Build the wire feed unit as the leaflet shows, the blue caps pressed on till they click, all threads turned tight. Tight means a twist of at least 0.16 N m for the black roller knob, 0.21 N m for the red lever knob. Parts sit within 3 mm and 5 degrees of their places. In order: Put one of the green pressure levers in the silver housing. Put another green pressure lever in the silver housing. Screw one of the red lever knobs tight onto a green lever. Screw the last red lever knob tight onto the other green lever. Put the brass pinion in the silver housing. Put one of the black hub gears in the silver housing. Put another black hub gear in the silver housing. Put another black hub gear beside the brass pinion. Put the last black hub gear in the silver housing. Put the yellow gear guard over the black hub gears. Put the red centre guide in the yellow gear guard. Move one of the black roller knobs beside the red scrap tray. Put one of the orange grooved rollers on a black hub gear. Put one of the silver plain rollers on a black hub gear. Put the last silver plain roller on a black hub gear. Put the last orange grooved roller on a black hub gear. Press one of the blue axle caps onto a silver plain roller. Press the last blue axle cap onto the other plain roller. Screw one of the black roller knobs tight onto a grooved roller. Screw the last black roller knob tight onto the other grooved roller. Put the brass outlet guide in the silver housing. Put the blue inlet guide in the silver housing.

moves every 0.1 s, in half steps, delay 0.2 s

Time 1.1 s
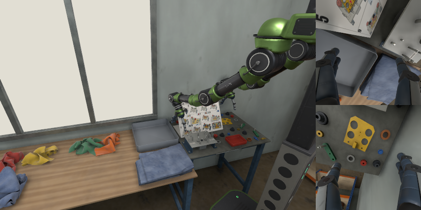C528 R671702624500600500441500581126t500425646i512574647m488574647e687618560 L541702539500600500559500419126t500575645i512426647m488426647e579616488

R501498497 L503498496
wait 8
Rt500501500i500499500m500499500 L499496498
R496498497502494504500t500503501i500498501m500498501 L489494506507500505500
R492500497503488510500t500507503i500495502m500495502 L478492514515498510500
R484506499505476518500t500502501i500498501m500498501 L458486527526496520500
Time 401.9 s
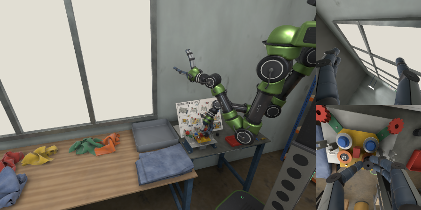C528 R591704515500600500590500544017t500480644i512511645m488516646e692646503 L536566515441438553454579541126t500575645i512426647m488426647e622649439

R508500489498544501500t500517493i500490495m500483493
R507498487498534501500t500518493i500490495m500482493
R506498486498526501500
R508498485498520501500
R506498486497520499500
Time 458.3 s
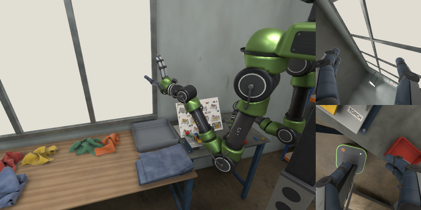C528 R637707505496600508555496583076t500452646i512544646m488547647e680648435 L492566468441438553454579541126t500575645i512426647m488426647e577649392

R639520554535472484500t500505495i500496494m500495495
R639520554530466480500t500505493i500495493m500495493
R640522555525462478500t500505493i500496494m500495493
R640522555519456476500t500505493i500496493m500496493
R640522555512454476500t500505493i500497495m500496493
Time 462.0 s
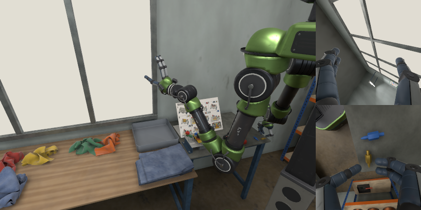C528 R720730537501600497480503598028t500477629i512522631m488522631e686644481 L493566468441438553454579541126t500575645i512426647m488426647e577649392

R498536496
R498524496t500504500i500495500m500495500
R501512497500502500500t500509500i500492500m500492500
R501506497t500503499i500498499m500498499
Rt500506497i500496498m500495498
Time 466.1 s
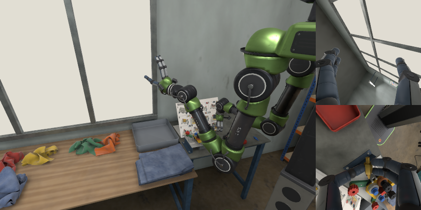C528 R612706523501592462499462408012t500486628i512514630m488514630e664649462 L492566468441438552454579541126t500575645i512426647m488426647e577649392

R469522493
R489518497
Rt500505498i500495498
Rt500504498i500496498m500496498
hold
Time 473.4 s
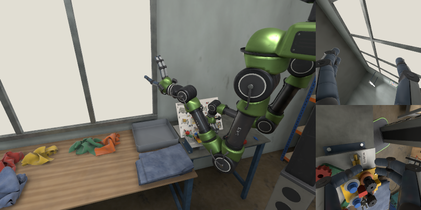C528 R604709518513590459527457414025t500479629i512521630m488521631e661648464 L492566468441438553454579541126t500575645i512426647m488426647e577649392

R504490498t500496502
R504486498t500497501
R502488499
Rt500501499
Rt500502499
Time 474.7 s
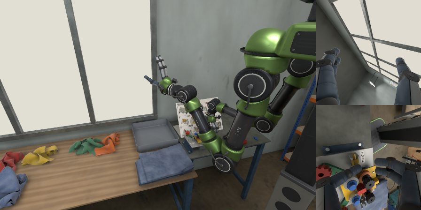C528 R605706518513589457526455415027t500477630i512521630m488521631e661648464 L492566467441438553454579541126t500575645i512426647m488426647e578649392

R619494525517552502500
R654510530522566502500
R667520534525572500500
R672524534526574498500
R670528535524574494500
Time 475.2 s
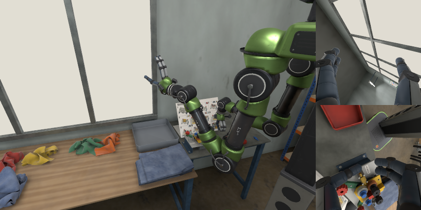C528 R626705522499594465497465406027t500477630i512521630m488521631e673650452 L492566467441438553454579541126t500575645i512426647m488426647e578649392

R670528535525574491500
R670528535524574490500
R670528535524576485500
R670528535523576483500i500501501m500501500
R670530535519576481500
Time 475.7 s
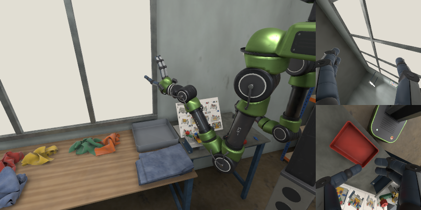C528 R659711529490598484449481416027t500477630i512521630m488521631e676649439 L492566467441438553454579541126t500575645i512426647m488426647e577649392

R670530535518574479500i500501500
R664528536516572478500
R654528535516568478500
R628532528510558481500
R597534521508544485500
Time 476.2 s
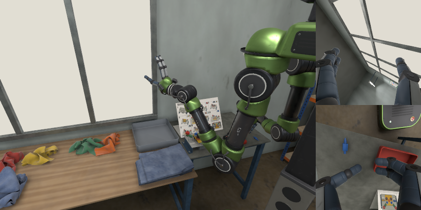C528 R692717536498600499413497451028t500477629i512522630m488522631e673649442 L492566468441438553454579541126t500575645i512426647m488426647e577649392

R558536512503526489500
R531532507
R513522502503506496500
R504510500501502497500
hold
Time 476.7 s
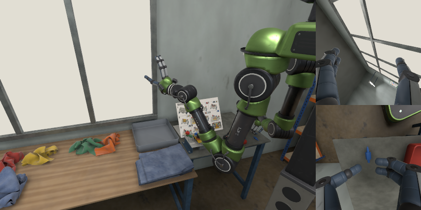C528 R705723538504600501405505469028t500477629i512522630m488522631e673650449 L493566468441438553454579541126t500575645i512426647m488426647e577649392

hold
hold
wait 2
R501518497
R502536499
R502556499501500502500
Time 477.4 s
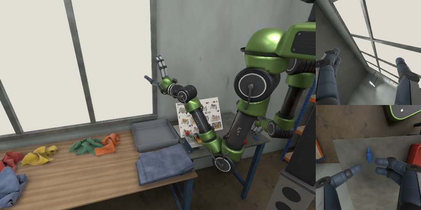C528 R705724538505600501405505469028t500477629i512522630m488522631e673650449 L492566468441438553454579541126t500575645i512426647m488426647e577649392

R500564500
R500560500
R499550498
R501534497
R501524497t500504500i500496500m500496500
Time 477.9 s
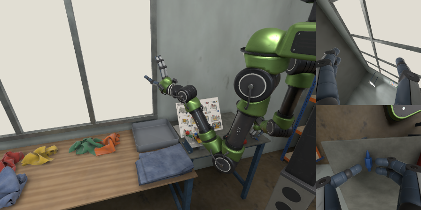C528 R705735539505600501405505469028t500477629i512522630m488522631e674650452 L492566468441438553454579541126t500575645i512426647m488426647e577649392

Rt500510500i500489500m500489500
R502506499502502499500t500502499i500498500m500498499
Rt500505498i500497499m500496499
R499502498500500500500t500507496i500496498m500495498
hold
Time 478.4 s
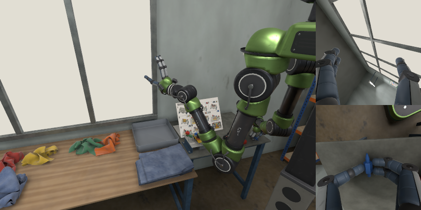C528 R705738538505600502405505470017t500483629i512516630m488516630e674650453 L492566467441438552454579541126t500575645i512426647m488426647e577649392

R499500498500500500500
Ri500495498
R502500499500500500500m500495498
hold
hold
hold
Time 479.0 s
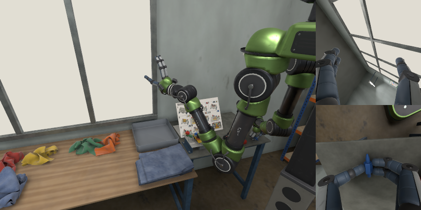C528 R705738538505600502405505470013t500485628i512515629m488515630e674650453 L492566467441438553454579541126t500575645i512426647m488426647e577649392

R502498499
R502494499
R501490497
R499482498
R496464497
R489442497500496500500
R460416492499488503500
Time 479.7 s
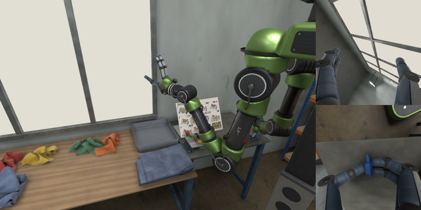C528 R705737538505600502405505470013t500485628i512515629m488514629e674650452 L493566468441438553454579541126t500575645i512426647m488426647e577649392

R425398485497476506500
R386398481495466512500
R361406476493458513500
R345416475491452514500
R338422474491450514500
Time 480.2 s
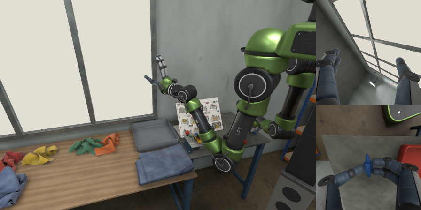C528 R693720537501600501409502458013t500485628i512515629m488514629e674649443 L493566468441438552454579541126t500575645i512426647m488426647e577649392

R335426474490450515500
R334430472488450515500
R333434470487450514500
R330438469487448514500
R328446466486446512500
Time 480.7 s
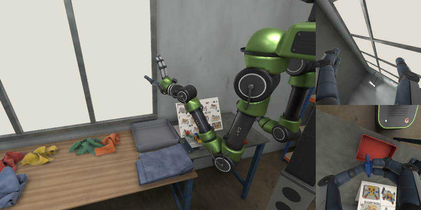C528 R661705533494600494428492431013t500485628i512515629m488514629e677649442 L492566468441438552454579541126t500575645i512426647m488426647e577649392

R327454462483446511500
R324462461482446509500
R322470458482446509500
R323480455481444508500
R321488452481444508500
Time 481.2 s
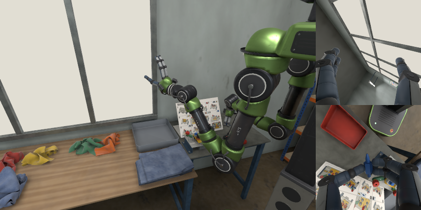C528 R627695527492598482458480411013t500485628i512515629m488514629e672650453 L492566467441438552454579541126t500575645i512426647m488426647e577649392

R322498449480444506500
R321504447481444503500
R321510447480444501500
R325514447482444500500
R341528450482450500500
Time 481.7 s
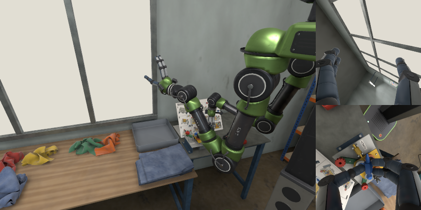C528 R591694519499595468495468405013t500485628i512515629m488514629e655647466 L492566467441438552454579541126t500575645i512426647m488426647e578649392

R365544458487456500500
R406560471491470500500
R445568481
R477562491
R494548497499498503500
